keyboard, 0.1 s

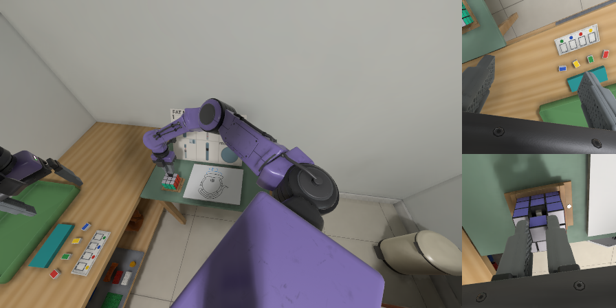R -314 674 417, -2 99 -10, 99 0 -14, 20. L -456 377 160, 0 100 0, -64 0 -77, 94. Base. Head -50 52. Camera 1530, 0 79 61, 100 0 0

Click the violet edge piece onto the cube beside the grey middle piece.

R> f1 s1 x20
